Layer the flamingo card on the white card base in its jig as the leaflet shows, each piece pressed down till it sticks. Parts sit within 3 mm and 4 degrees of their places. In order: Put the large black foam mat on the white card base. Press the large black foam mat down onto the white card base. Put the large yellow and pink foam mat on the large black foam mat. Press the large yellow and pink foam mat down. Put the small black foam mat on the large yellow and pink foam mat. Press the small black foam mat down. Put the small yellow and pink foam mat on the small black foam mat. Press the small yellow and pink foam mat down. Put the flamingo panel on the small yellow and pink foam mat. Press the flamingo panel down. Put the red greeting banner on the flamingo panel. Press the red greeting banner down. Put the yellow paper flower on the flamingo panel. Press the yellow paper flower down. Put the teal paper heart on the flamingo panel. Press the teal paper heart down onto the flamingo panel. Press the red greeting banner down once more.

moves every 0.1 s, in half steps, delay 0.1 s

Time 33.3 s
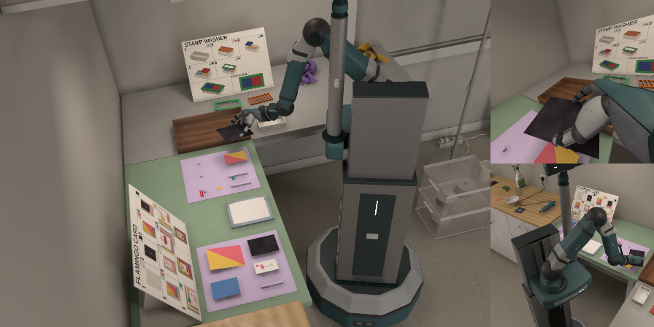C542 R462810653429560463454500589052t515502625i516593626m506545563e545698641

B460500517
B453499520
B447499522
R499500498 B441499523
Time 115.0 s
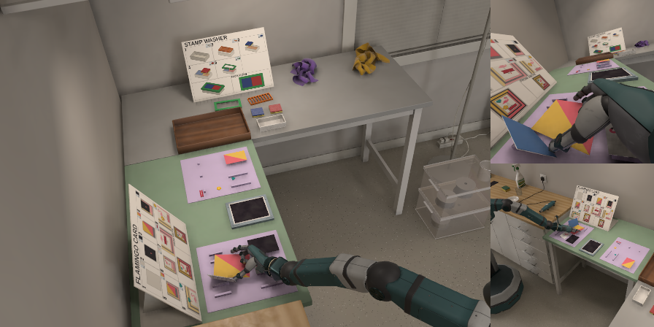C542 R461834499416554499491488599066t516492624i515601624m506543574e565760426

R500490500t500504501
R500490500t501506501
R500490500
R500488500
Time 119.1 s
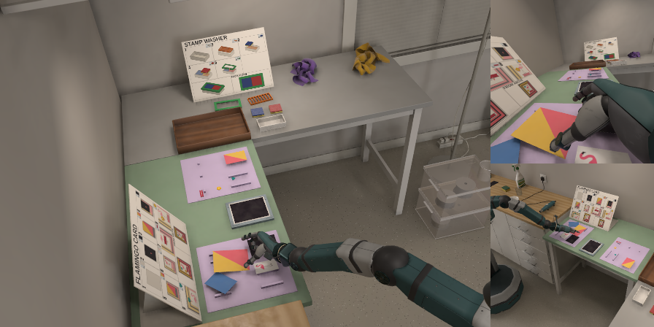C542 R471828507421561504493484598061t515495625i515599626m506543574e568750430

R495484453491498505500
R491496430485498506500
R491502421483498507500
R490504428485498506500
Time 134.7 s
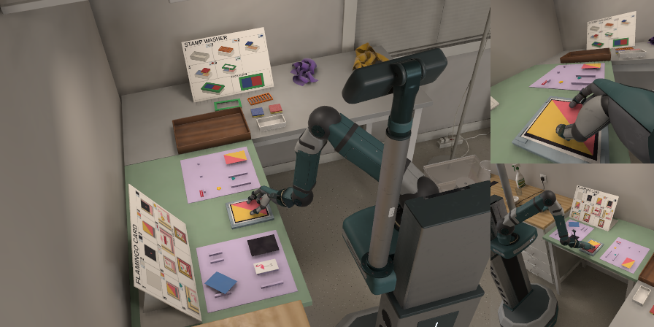C542 R476833563425564484479499598028t518517624i517576625m506544567e539716534

R500466500t498485500i499515500m500500506
R500452500t499488500i499511500
R500456500
R500470500t500497500i500502500m500500501
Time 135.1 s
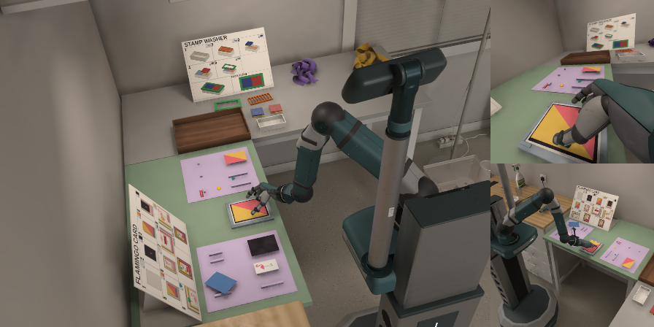C542 R476827563426565484479500598051t515502624i515592626m506544573e542710532

R500484500
hold
hold
hold
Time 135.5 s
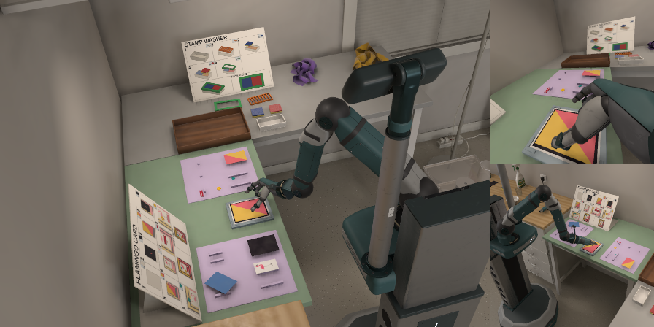C542 R476823563426565484479500598055t515499624i515594626m506543574e544706531

B496500500
B485500499
B469500498
B455500497
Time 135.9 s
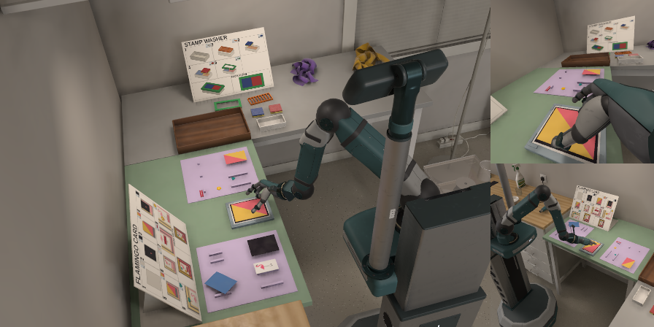C542 R477823560426565484479500598055t515499624i515594626m506543574e545706529

B447500496
B446500495
B449500495
B458500496
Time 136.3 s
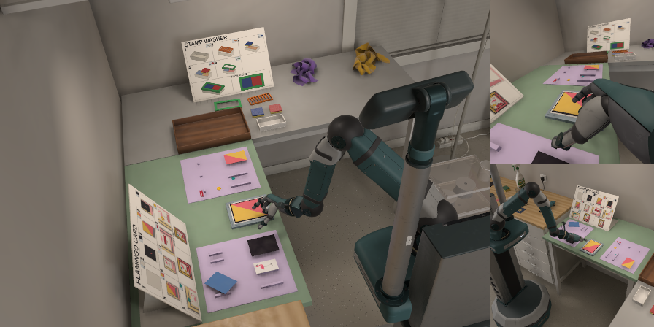C542 R483823539426565485480500598055t515499624i515594626m506543574e550706509

B473500498
B489500499
R498504505500500500500
hold
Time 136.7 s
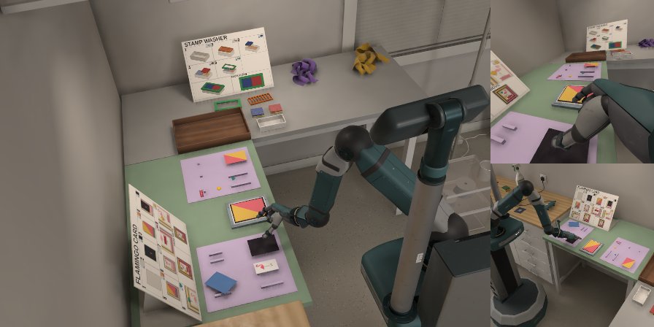C542 R486823531425565485481500598055t515499624i515594626m506543574e553706497

hold
hold
hold
R499500498
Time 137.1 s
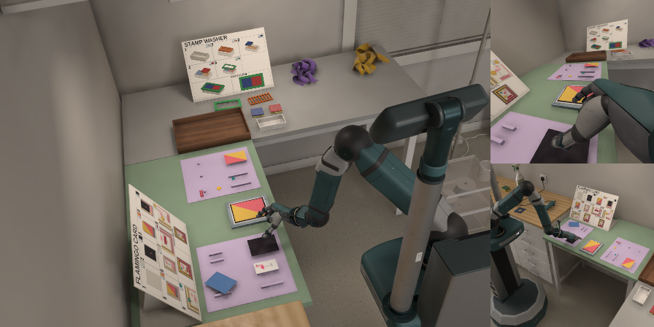C542 R486823531425565485480500598055t515499624i515594626m506543574e553707498

R490498490503494494500
R480498479507486485500
R465496465512476475500
R452496451514466467500
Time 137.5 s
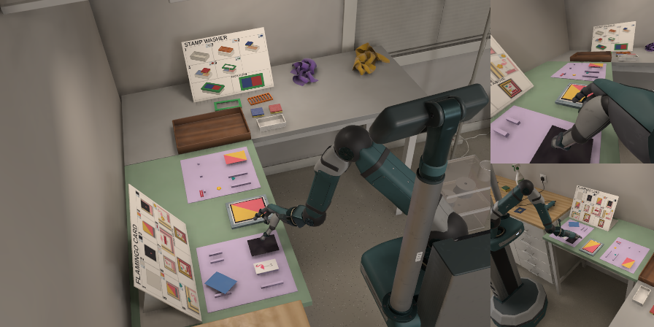C542 R483823528431571482473498596055t515499624i515594626m506543574e553706496

R444496444517460464500
R443496442517458464500
R442496440517456464500
R442496440516456466500
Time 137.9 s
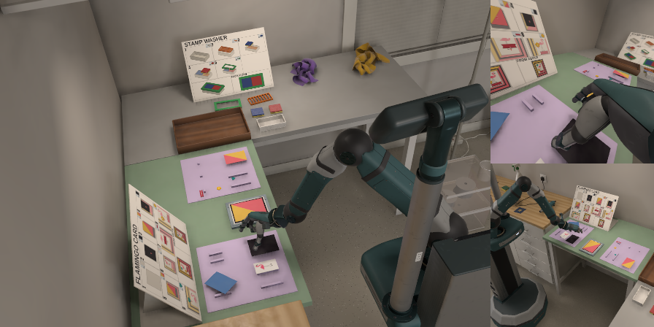C542 R472823516459588476446498584055t515499624i515594626m506543574e551702489

R441498439516454466500
R441498439514454467500
R443498438515452469500
R443498438514452472500
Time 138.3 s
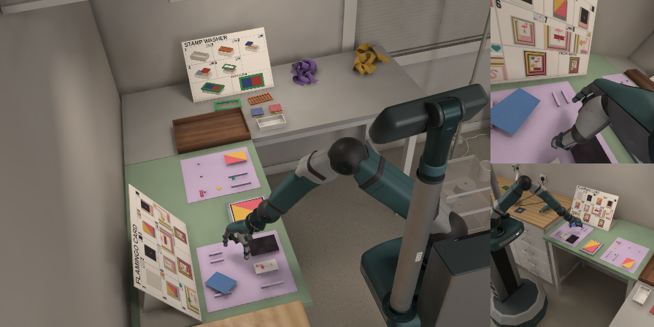C542 R461823504490597478422506562055t515499624i515594626m506543574e547704483

R443498438514452472500
R445502437512450473500
R450510443512454475500
R460518451509462479500
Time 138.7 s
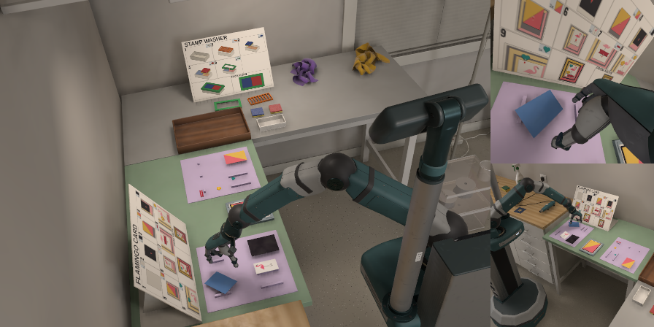C542 R451823492517598489407519531055t515499624i515594626m506543574e540712477

R474528469505478488500
R491534487503492496500
R500530496500498500500
R501520497
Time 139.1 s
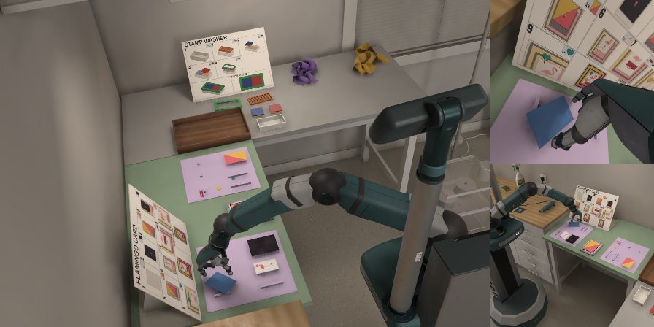C542 R446829487526597495405526518055t515499624i515594626m506543574e534722474

R501510490500498500500
R504502482
R504498477500496500500
R503498476
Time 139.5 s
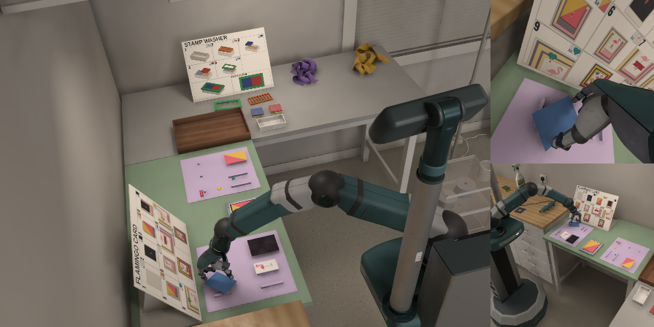C542 R447831484526596495405526517055t515499624i515594626m506543574e533723473

R503500476500496500500
R504500477
R506498478500496500500
R508498477500496500500
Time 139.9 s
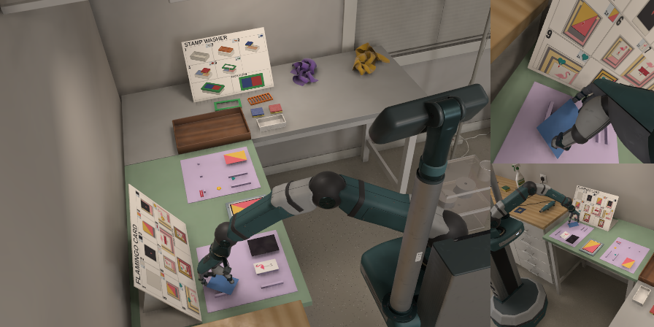C542 R447831480526597496405526514055t515499624i515594626m506543574e533722471

R510498476500496500500
R513498477
R514498479500496500500
R513498482
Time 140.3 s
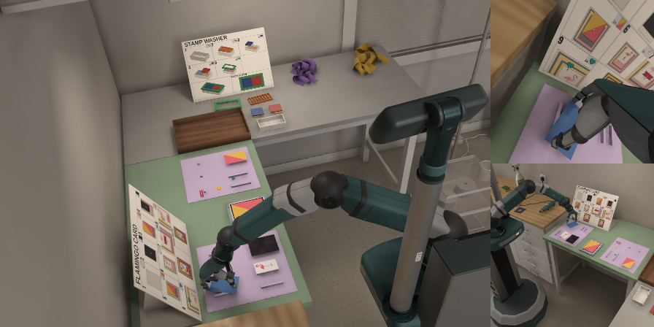C542 R450831475526597497404526512055t515499624i515594626m506543574e534720469

R509500488
hold
hold
hold
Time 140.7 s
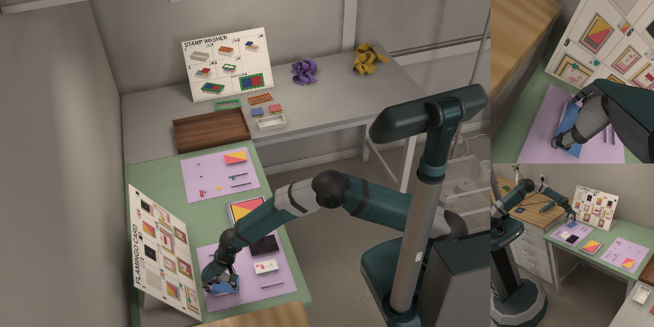C542 R451831473526597497404526510055t515499624i515594626m506543574e535718468

R497494499
R493486499
R495474498
R501466502499502503500
R516466516498512508500
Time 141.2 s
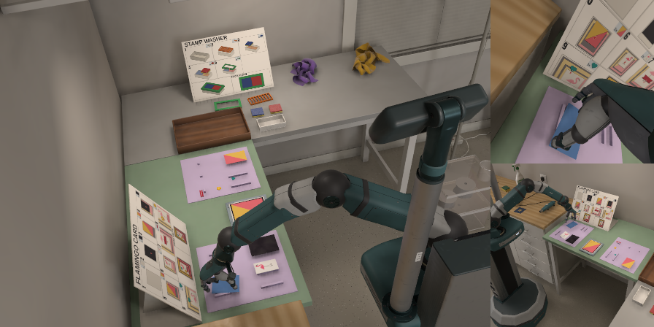C542 R450828473526597497404526510055t515499624i515594626m506543574e535717468

R530470534493526513500
R543482549488540520500
R551496556487546526500
R556502561485548527500
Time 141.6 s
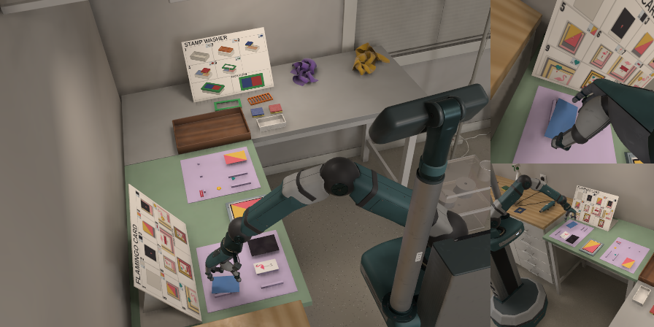C542 R455822478515598489405518526055t515499624i515594626m506543574e541708470

R557504562483548527500
R554504561484548529500
R556506561482546530500
R557506562482546530500
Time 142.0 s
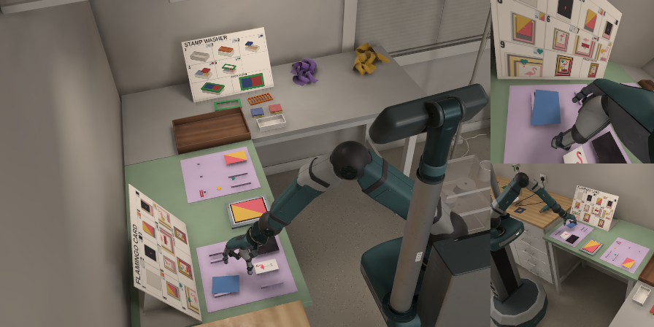C542 R466823490488596476418504557055t515499624i515594626m506543574e548701476

R557506562482544530500
R556506561482544533500
R556508561481544536500
R558508560481542536500
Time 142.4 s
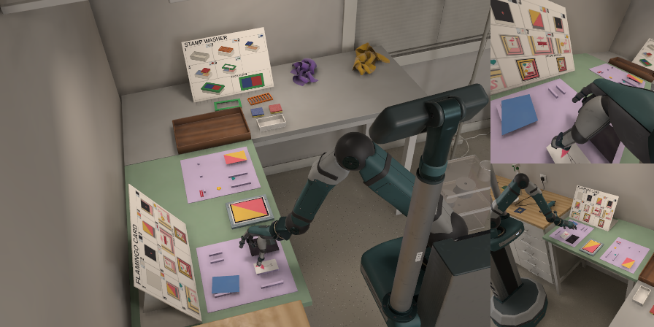C542 R476823503458586473441497581055t515499624i515594626m506543574e551700483

R556508561483540535500
R550508554484534534500
R544508547487530530500
R533506535488522525500
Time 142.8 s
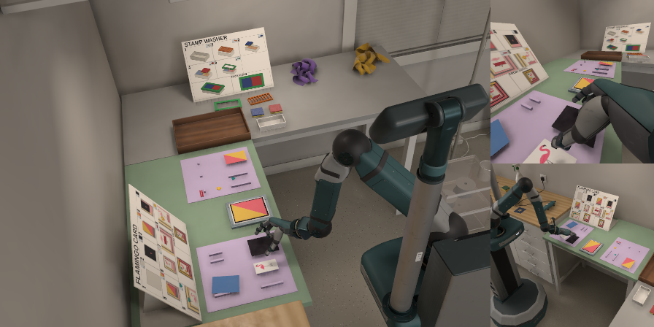C542 R487824515430568478468497595055t515499624i515594626m506543574e550705491

R522506524493516515500
R512502514496508509500
R506502506
R501500502
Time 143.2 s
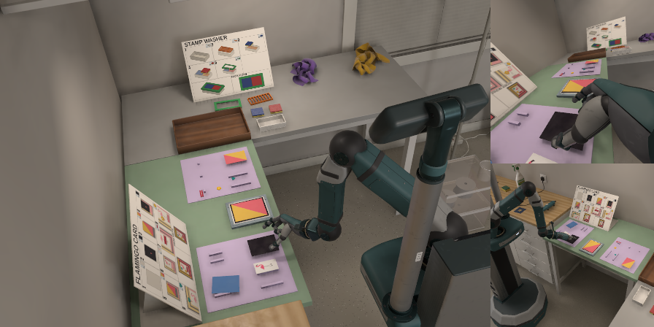C542 R491825520420557483480500598055t515499624i515594626m506543574e549710496

hold
R498502501
R490516499
R485532497500498500500
R486536499
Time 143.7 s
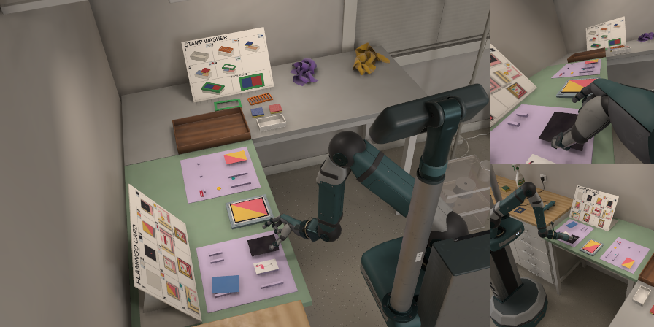C542 R491826520420557483479500598055t515499624i515594626m506543574e549711497

R490532499
R497524499
R500516500500500500500
hold
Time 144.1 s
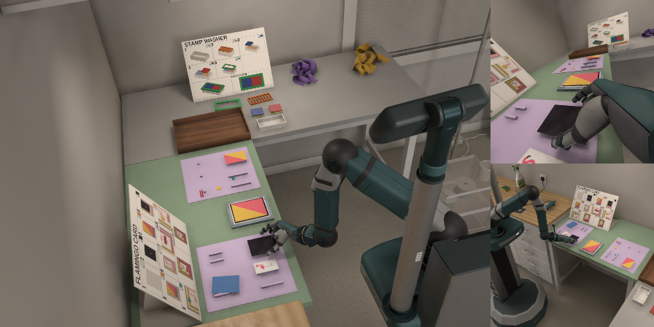C542 R488833520420557482478500598055t515499624i515594626m506543574e545718498

hold
hold
hold
R500498500
hold
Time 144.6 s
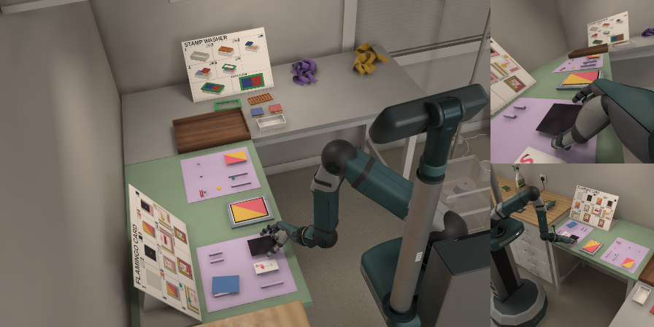C542 R489834520420557483478500598055t515499624i515594626m506543574e545719498

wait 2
Rt500511500i500490500
hold
Rt500511500i500490500
Rt500499500i500502500
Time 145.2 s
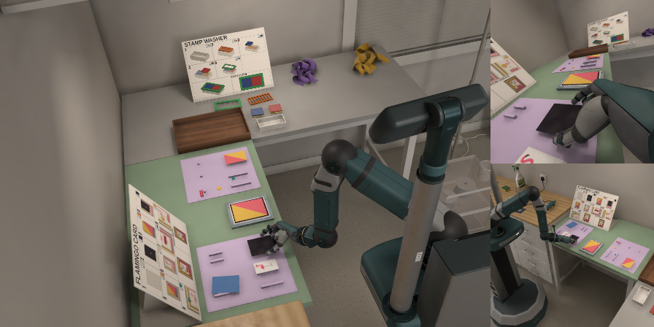C542 R488833520420557482478500598044t515506625i515587626m506543574e545718498

Rt500505500i500496500m500500499
Rt500508500i501492500m500500497
Rt500510499i501490499
Rt499510499i500490499m500500497
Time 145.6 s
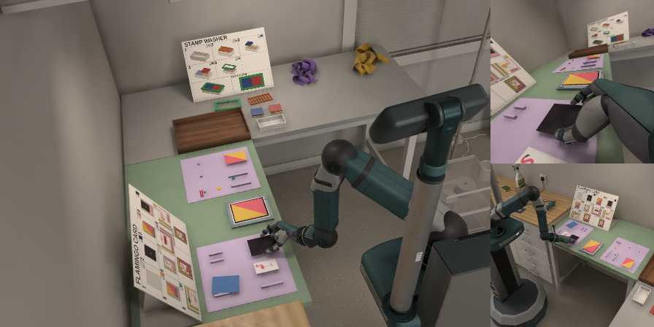C542 R488833520420557483478500598035t516512625i516582626m506544572e545718498

R500498500t499511499i500490499m500500497
R500494500m500500497
R500488500m500500497
R500480500m500500497
R500474500m500500497
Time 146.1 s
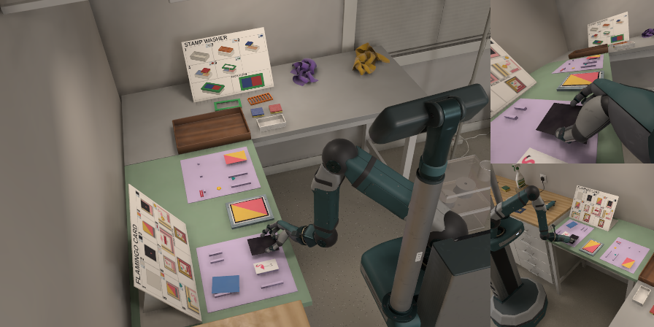C542 R488832520420557482478500598035t515513625i515582626m506544568e545717498

R500468500
R500472500m500500497
hold
hold
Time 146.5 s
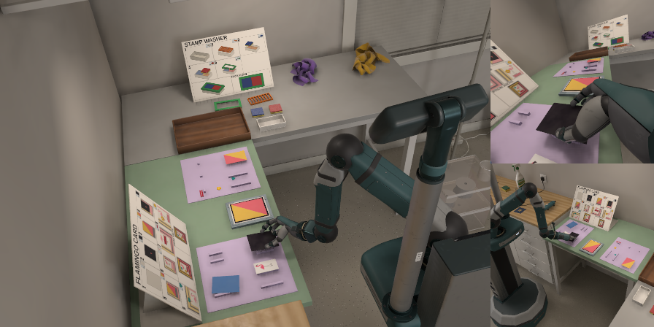C542 R489826520420557482478500598035t515513625i515582626m506544565e548712496

Rm500501499
hold
B504500500
B515500500
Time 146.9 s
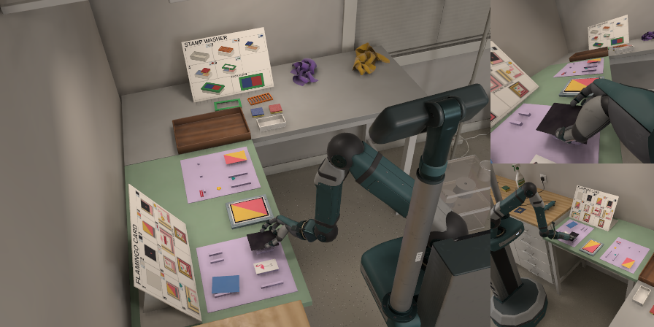C542 R488826520420557482478500598035t515513625i515582626m506545563e548711496

B530500500
B544500500
B553500500
B557500501
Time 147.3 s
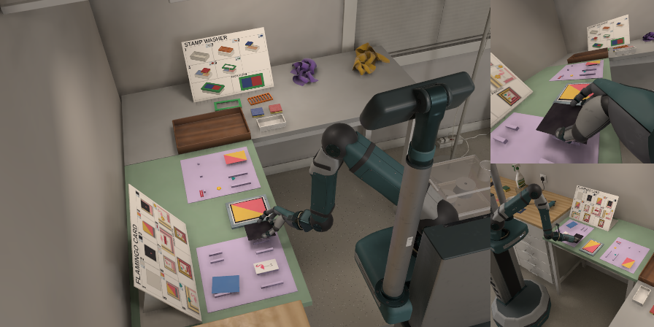C542 R485826534420557483479500598036t515513625i515582626m506545563e546711507

B555500501
B547500500
B536500500
B520500500
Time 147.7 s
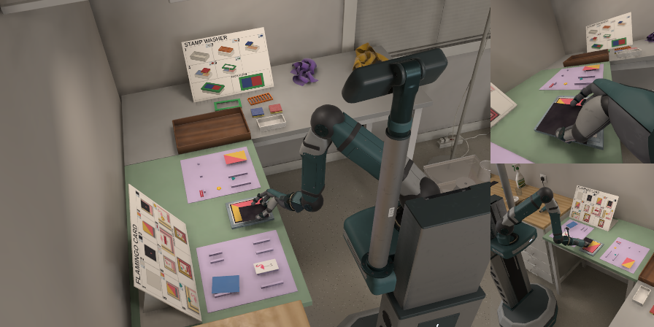C542 R480826555420557482478500598036t515513625i515582626m506545563e541711529

hold
hold
hold
hold
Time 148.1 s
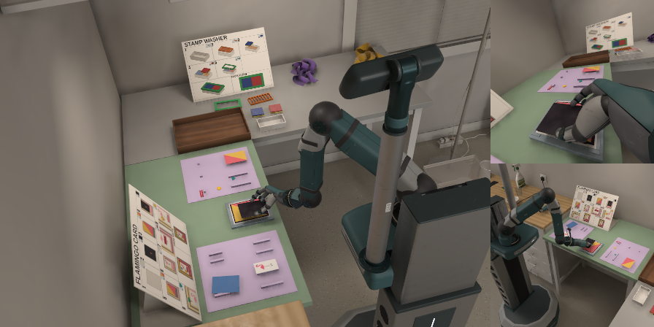C542 R480826557420557482478500598036t515513625i515582626m506545563e539711534

R501500502
hold
hold
hold
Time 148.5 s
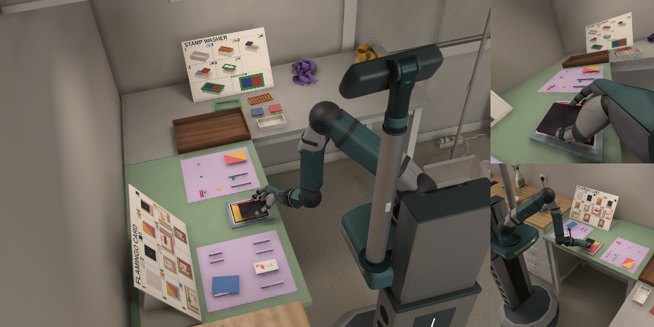C542 R480826558420557482478500598036t515513625i515582626m506545563e540711534

R495504507
R488510516500502500500
R483518523
R480520527500502500500
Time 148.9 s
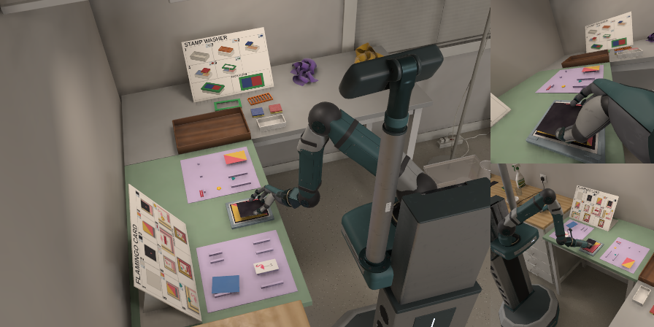C542 R478828560420557483479500598036t515513625i515582626m506545563e539712535

R487520518
R494518510
R498514505
R501510502500500500500
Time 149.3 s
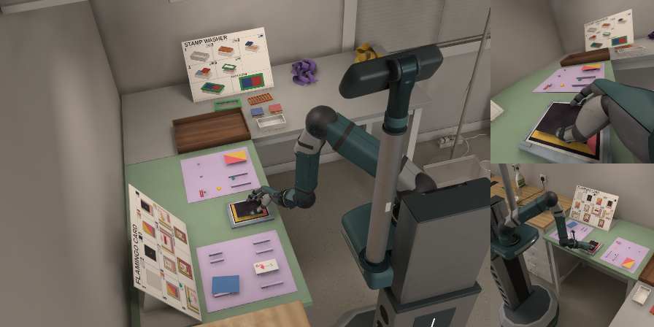C542 R476832563420557484480500598036t515513625i515582626m506545563e537717537

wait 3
Rt500508499i500492499
R502500499t500506499i500493499
Rt500505500i500495500
R502500499t500504500
Ri501496500m500500501
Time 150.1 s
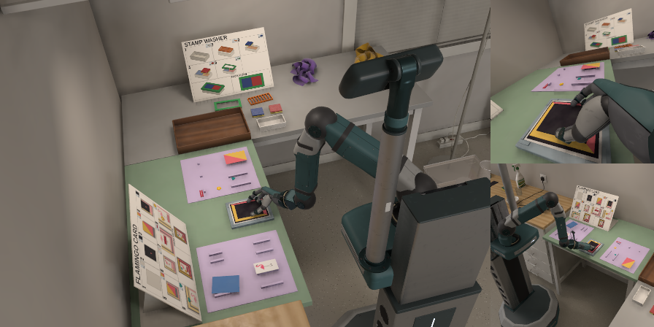C542 R476833563420557484480500598036t515512624i515582625m506545563e537718537

Rt500502500i501498500m500500502
Rm500500503
Rt500501500i500499500m500499504
Rt500498500i500502500m500500506
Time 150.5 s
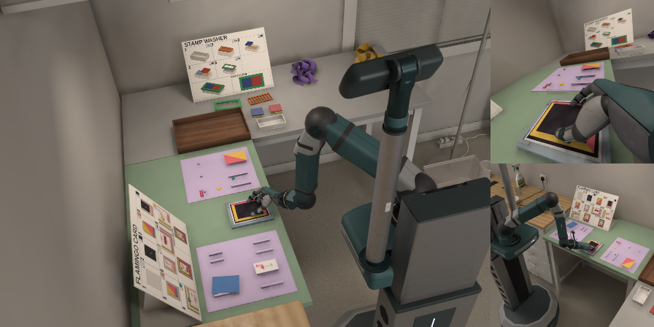C542 R476833563420557484480500598036t516512625i516582626m506545565e537718537

Rt500496500i500504500m500500506
Rt500495500m500500506
hold
hold
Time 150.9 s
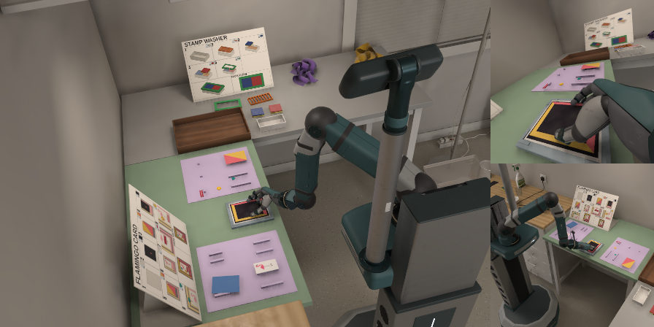C542 R476833563420557484480500598040t516510625i515585626m506544572e537718537

R501494502m500500501
R501488502
R502490499
hold
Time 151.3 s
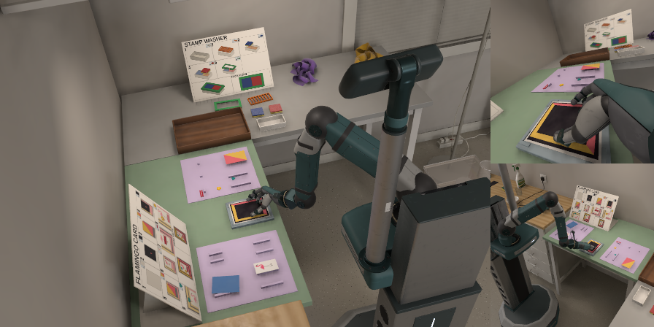C542 R476831563420557484480500598042t516507625i516585626m506544574e537717537

R500498500
hold
Rt500505500i500495500
R500502500t500511500i500489500
hold
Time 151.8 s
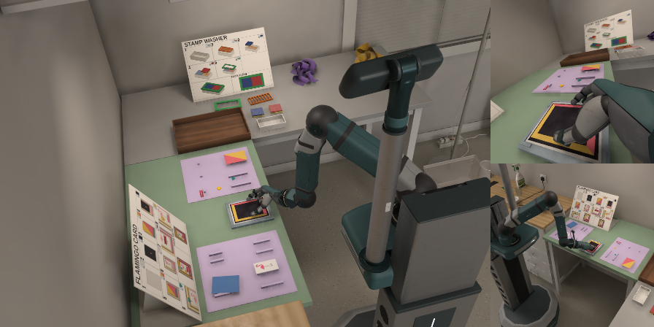C542 R476831563420557484480500598042t516508625i516585626m506544574e538716537

R500502500t500508500i500495500
Rt500502500i500498500
R500502500t499502500
Rt500501499i500495499
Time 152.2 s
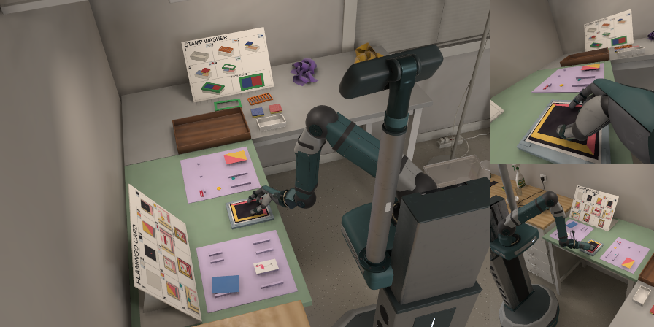C542 R476831563420557484480500598027t516518625i516575626m506544574e537717537

R500502500t500501500i500499500
R500504500
R500506500
R502508499
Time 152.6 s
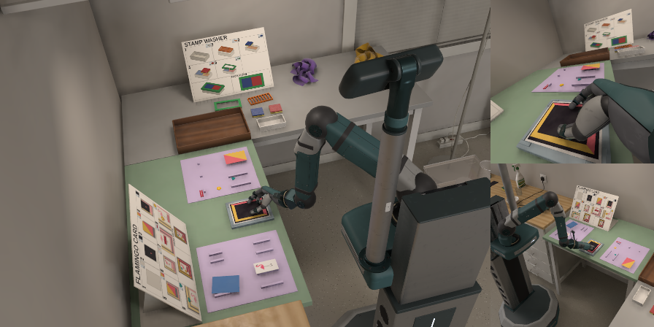C542 R476832563420557484480500598025t515519624i516573626m506544574e537717537

R502510499
R501510502
Rt498500500i499500500
Rt496500499
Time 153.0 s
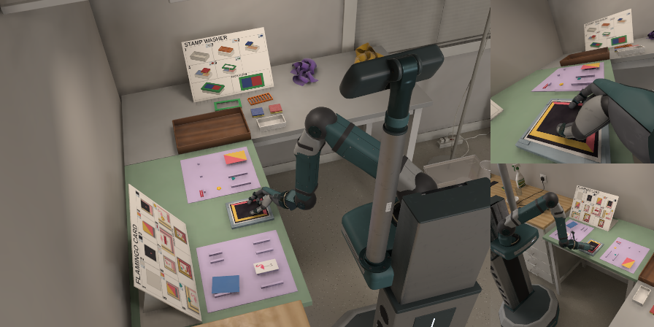C542 R476833563419557484480499598025t518519625i516574626m506544574e537719537

R500508500i498501499
hold
Rt495500500i497501500
Rt496500500i498501500
Rt498505500i500496500m500500499
Rt499510499i501491499m500500497
R501506502t499511498i501490498
